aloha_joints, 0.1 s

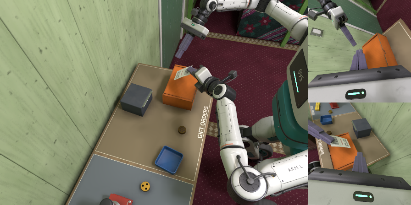R joints 88 59 -80 92 -72 58 -24, 590 -200 142, 39 58 -71, 80 -59 -4, 0. L joints 84 33 -87 114 -136 35 -17, 519 -94 160, 51 -76 -40, -57 5 -82, 0. Torso joints 261. Base. Camera 494 585 842, 17 -56 -81, -97 -23 -4
[1.462, 0.581, -1.518, 1.991, -2.377, 0.608, -0.305, 0.00, 1.535, 1.022, -1.394, 1.599, -1.252, 1.005, -0.415, 0.00, 0.261, 0.000, 0.000, 0.000]

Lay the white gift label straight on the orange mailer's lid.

[1.455, 0.582, -1.520, 1.989, -2.383, 0.602, -0.308, 0.00, 1.535, 1.022, -1.394, 1.599, -1.252, 1.005, -0.415, 0.00, 0.261, 0.000, 0.000, 0.000]
